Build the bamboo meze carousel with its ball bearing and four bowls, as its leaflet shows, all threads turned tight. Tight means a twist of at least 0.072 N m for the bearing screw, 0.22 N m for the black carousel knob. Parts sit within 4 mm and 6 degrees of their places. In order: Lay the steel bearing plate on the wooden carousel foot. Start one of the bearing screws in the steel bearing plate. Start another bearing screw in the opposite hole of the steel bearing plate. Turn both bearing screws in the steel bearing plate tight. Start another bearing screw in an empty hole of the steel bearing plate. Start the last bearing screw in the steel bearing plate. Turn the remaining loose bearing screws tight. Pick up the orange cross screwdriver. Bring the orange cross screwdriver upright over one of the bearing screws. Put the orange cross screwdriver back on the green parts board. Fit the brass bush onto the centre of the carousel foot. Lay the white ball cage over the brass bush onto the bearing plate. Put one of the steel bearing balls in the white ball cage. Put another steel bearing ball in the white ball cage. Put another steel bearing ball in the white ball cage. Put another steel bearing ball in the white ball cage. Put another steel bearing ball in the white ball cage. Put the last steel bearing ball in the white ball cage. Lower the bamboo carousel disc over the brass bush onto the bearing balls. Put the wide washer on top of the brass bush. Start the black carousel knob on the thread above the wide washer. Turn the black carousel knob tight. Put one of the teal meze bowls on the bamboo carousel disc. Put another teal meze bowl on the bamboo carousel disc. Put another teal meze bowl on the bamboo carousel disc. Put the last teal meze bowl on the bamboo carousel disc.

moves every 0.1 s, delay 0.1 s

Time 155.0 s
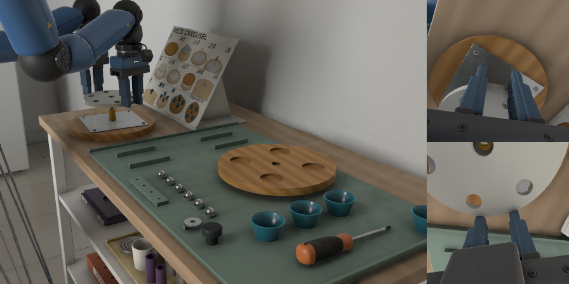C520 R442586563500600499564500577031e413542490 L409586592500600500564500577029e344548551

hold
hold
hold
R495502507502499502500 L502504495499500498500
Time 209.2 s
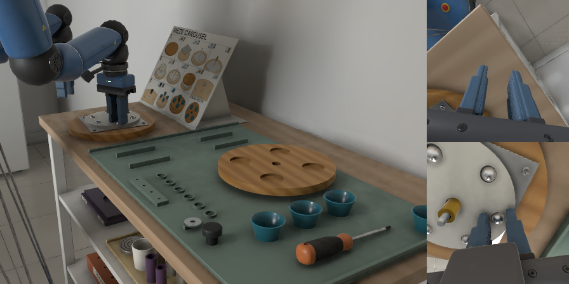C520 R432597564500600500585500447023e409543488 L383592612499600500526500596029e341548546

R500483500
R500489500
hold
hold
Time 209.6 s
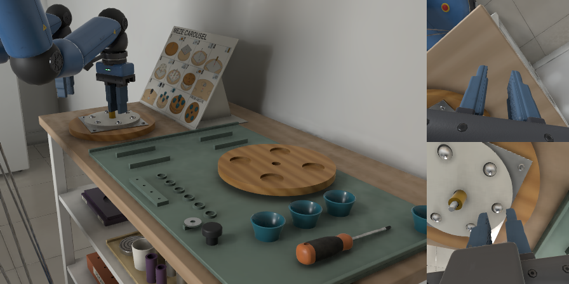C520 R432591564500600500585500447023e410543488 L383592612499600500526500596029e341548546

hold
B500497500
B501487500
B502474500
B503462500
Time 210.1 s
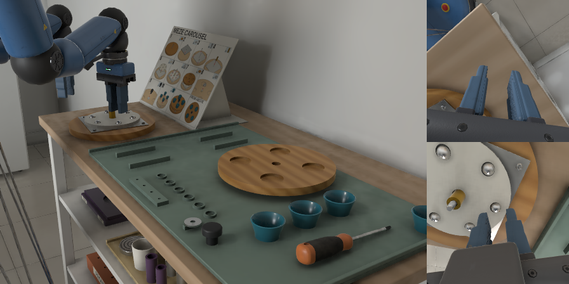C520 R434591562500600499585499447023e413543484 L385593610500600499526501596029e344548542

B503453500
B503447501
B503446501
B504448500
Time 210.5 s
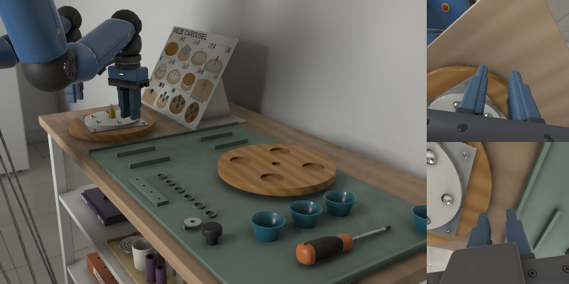C520 R448591543500600500585500447023e426543465 L398592591499600500526500597029e357548523

B503454500
R498500503 B502462501
B502474501
B501486500
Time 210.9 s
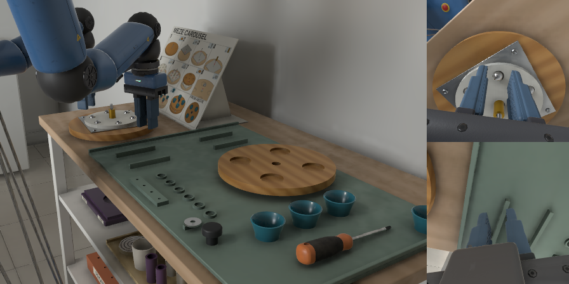C520 R459591528500600500585500448023e436543451 L410592576499600500526500597029e367548509

hold
hold
hold
hold
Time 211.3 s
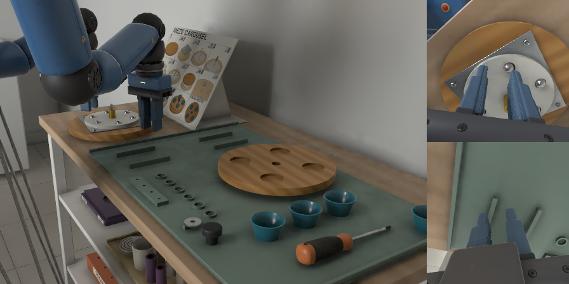C520 R459591527500600500585500448023e437543451 L410593575500600500526500597029e368548508

hold
hold
hold
hold
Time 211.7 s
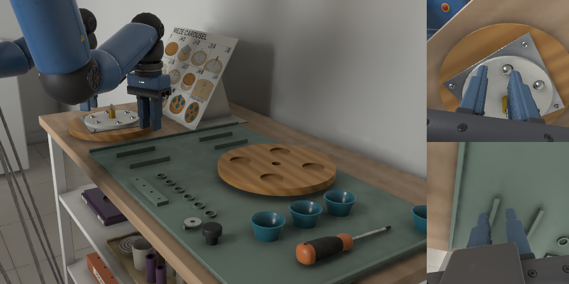C520 R460591526500600500585500448023e437543451 L411592574499600500526500597029e368548508

hold
R516500488500494500503 L507492496500503500500
R534500474500488500517 L518484490500507500508
R544500466500486500500 L534485482500512500500
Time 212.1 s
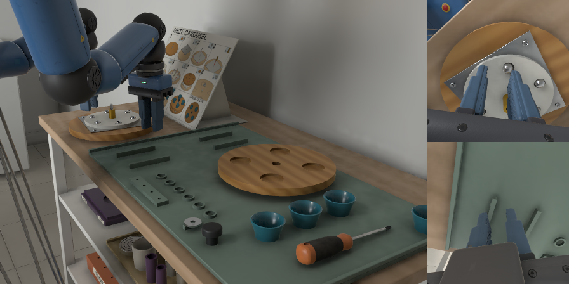C520 R464591523500600500588500453023e438544447 L413590573500600500529500596029e368548509

R549500463500484500526 L546491474500516500518
R550500462500484500500 L551497472500518500500
R550500463500484500500 L552501472499517500507
R549500463499484499500 L552503472499516499500
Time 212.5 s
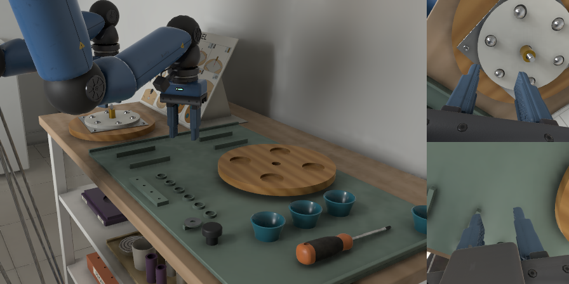C520 R486591507499600501597501476049e443545441 L433587562499600501552500586050e374548515

R549500462499484499500 L553504472499515499500
R550500462499484499500 L553503471499514499500
R551500462500483499500 L554502470500512499500
R551500462500483499500 L554503470500511500500
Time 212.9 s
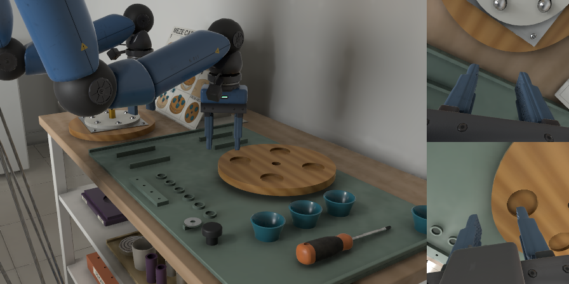C520 R511591488500600501600500504049e449544439 L459589548499600500571500571049e387546519

R550500462499483499500 L554503471499510500500
R550499463499482499500 L554503471499508499500
R550499463500481500500 L553503471500507499500
R550499463500480500500 L554503471500507499500
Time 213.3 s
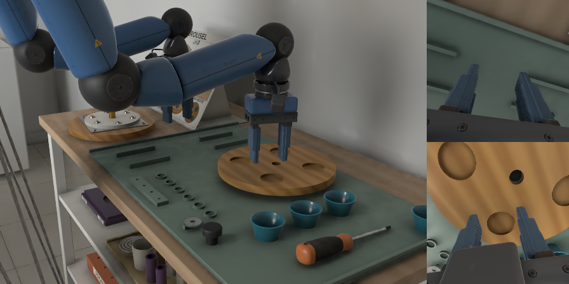C520 R531591473500600500596500528049e462540437 L480590537499600500579501562049e406541520

R548500464499481499500 L554503471499506499500
R535506473499486499500 L553502472499504499500
R520511485500491499500 L549503474500504499500
R509508494 L536508481500503499500
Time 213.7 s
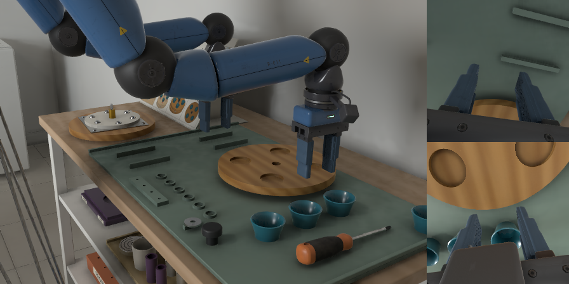C520 R548594460499600500586501551049e473535436 L504591524499600500584501555049e427528517

L521512489
L508508496
L501502500
hold
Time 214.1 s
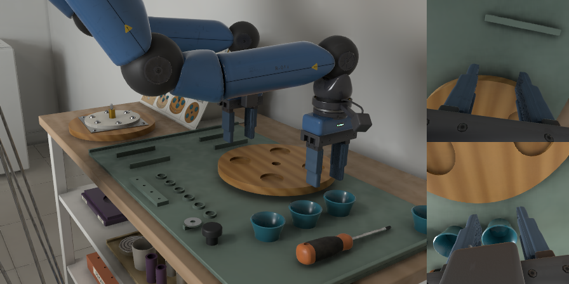C520 R550595459500600500585500553049e473535436 L512595519499600500585501553049e434523516

hold
R500508501 L500507501
R499515502 L500515501
R499517502 L500517501
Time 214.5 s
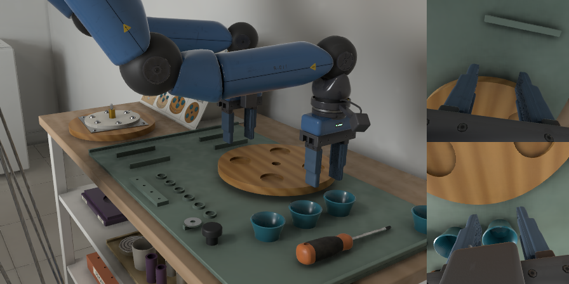C520 R550597460500600500585500553049e473535436 L512598520499600500585500553049e434522516

R499516502 L500515500
R498511502 L501510498
R497506504 L503505495499500499500
R495503507502500501500 L504502492498500499500
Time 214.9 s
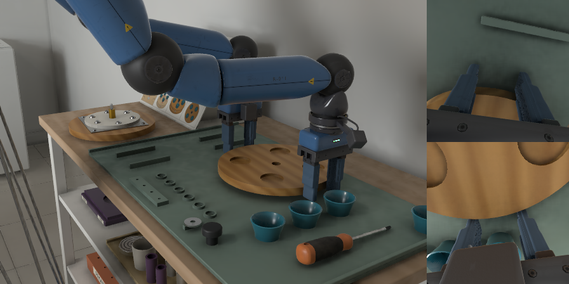C520 R549603461500600500585500553049e473535436 L512603519499600500585501553049e437520516

R494501509 L505500491498500498500
R494500509502500502500 L505500491
hold
hold
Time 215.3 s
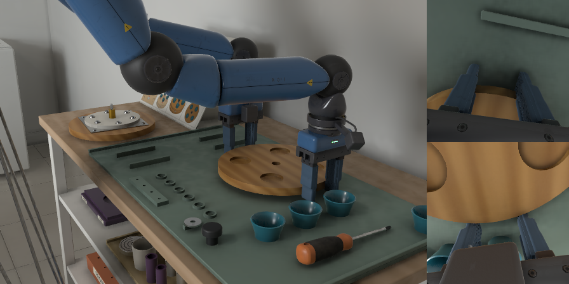C520 R549603461500600501585500553049e474535436 L513604519500600499585501553049e437519516

R494493509 L505490491
R493484510 L505481492
R489477513502500501500 L501474495
R481477518 L493474501498501498500
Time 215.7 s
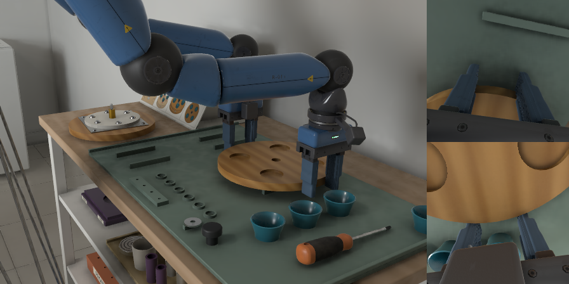C520 R549599462500600501585500553049e472536436 L513600519500600499585501553049e433523516

R470483527 L484480509
R462490534502501502500 L476487516
R459495537 L472492520498501498500
R459497538 L472494520
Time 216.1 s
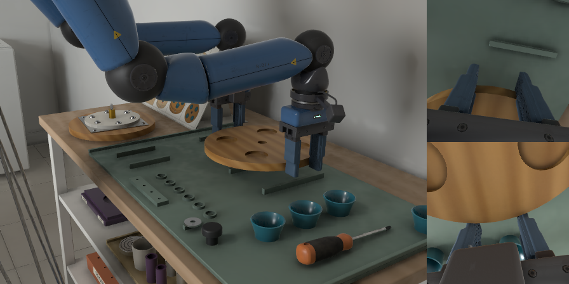C520 R537593470500600501586500552049e463540438 L502593528500600499585501552050e421533520

R459497538 L472494520498501499500
R459496537503501502500 L472494520
R459496537 L472494519
R459496537 L472494519498501499500
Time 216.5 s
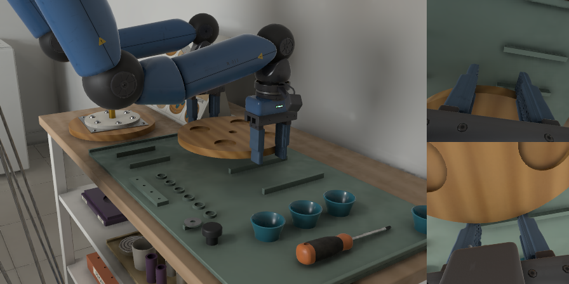C520 R520592484499600500586500551049e454543439 L485592543500600499586501551050e408540523

R458495538503500501500 L471495520
R459495538503500501500 L471495520
R459495538503500501500 L471495520498501499500
R459495538 L472495520
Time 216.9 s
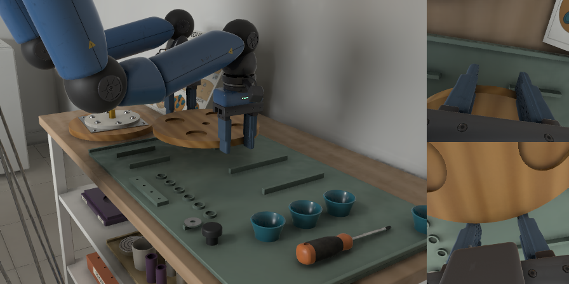C520 R506591495499600500587500550049e448544441 L472591554500600499587500550050e398543525

R460494538503500501500 L471495520
R460494538 L471495520
R460494539504500501500 L471496520498501499500
R459493539 L471496520
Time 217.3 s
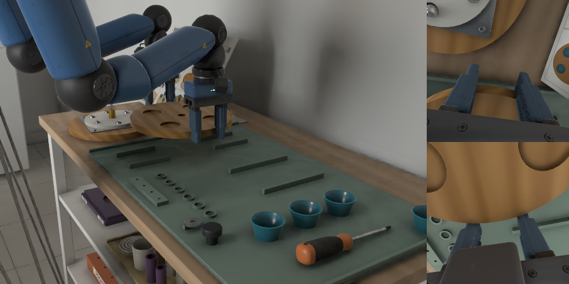C520 R490590508500600500587501548049e444544444 L457589567500600499587500549050e390545525

R460493539503500501500 L471496519
R460493539 L471496520
R459493539504500501500 L470497520497500499500
R459494539 L470497520497501499500
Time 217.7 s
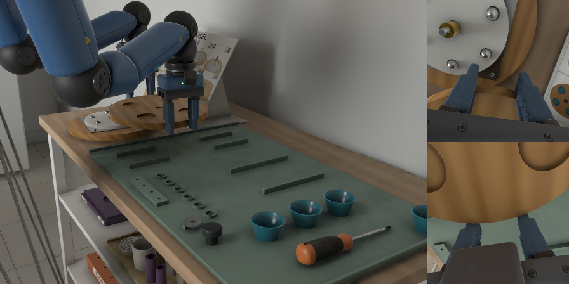C520 R475589520500600499588501547050e441543450 L442588580501600499588500548050e385546527

R460493539504500501500 L470497520
R460493539 L470498519498500500500
R460493540 L470498520498500500500
R460493539504500501500 L470498520
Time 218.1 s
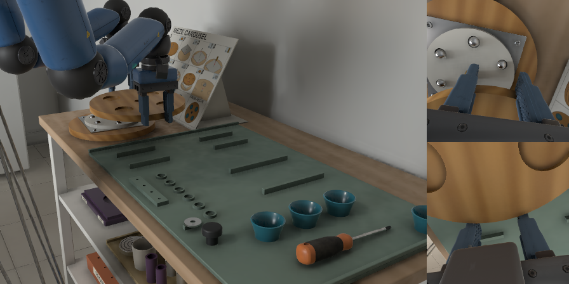C520 R459588533500600499589501546050e438540458 L427587593501600500589500547050e382546530

R460493538 L471499519
R462494536504500501500 L473500517497500500500
R469495531 L480501511
R478496525 L487502505
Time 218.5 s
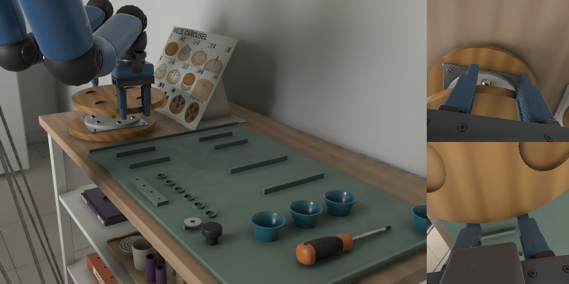C520 R444588544500600500589501545050e434536466 L414586605501600500589500545050e381545534

R486496518 L495503497
hold
L504500489497500499500
hold
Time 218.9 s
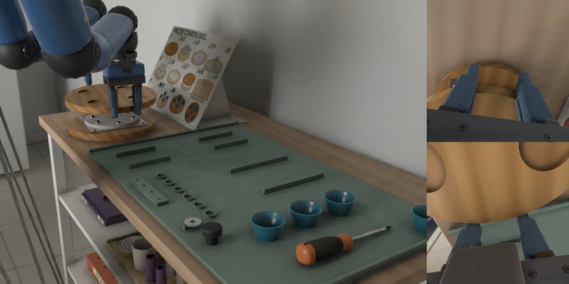C520 R441589547499600500589501545050e433536468 L411587608500600500589500545050e380545535

hold
L503501490
R494494511 L503502490
R493496510 L503508490
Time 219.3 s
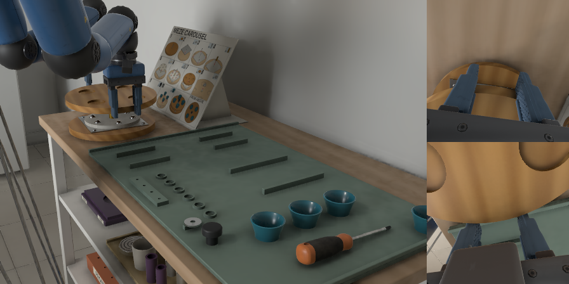C520 R441589547499600500589500545050e433536468 L410587608501600500589500545050e380545535

R493499509503500501500 L503515489
R493503509 L503517489
R494505510 L503514490
R495502511 L503509490
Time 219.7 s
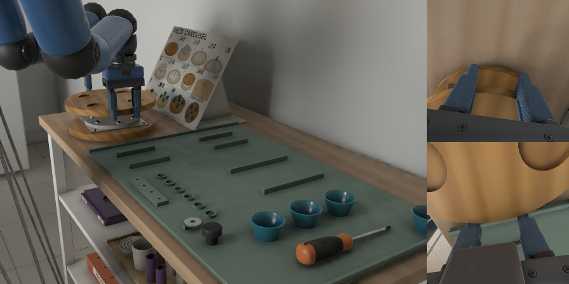C520 R440592547500600499590501544050e433536468 L410592608501600500589500545050e380545534

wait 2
R495494510
hold
R495495510 L504501490
R495496510 L504502490
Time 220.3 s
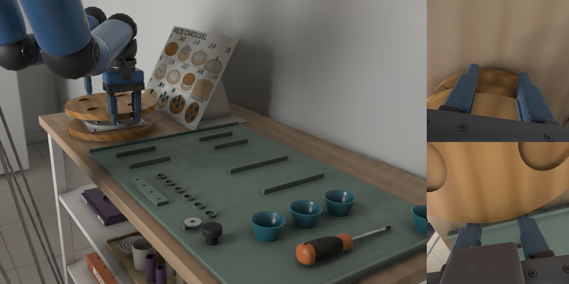C520 R441593547500600499590501545050e433536468 L410594608501600500589500545050e380545534

R495499511 L504505490
R495501511 L504508490
R495498510
hold
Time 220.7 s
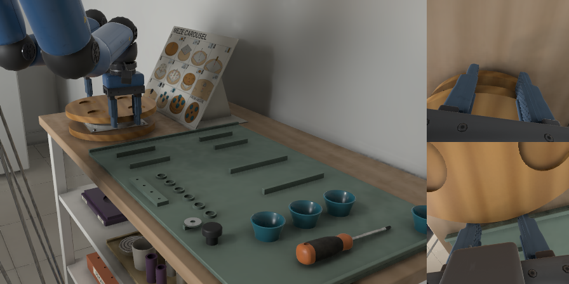C520 R441596547499600499590501544050e433536468 L410596608501600499589500545050e380545534

hold
R495499510 L503506490
R495504511 L503511490
R495504511 L503511490
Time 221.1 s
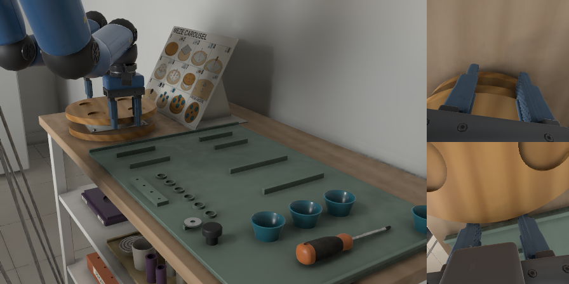C520 R441598547499600499590501544050e433536468 L410598607501600499589500545050e380545534

R495501511 L504508490
hold
hold
hold
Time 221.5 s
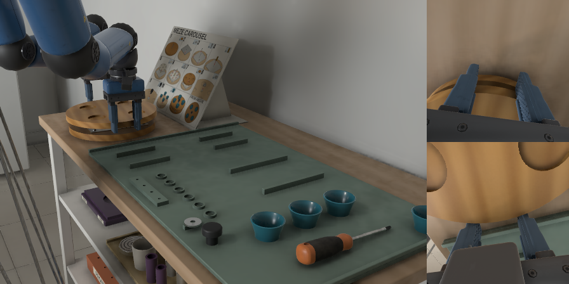C520 R441599547499600500590501544050e433535468 L410599607501600500589500545050e380545534

hold
R498498506502499500500 L502502496499500500500
R500500500501499499500 L500499500500500501500
R502499497 L499497502
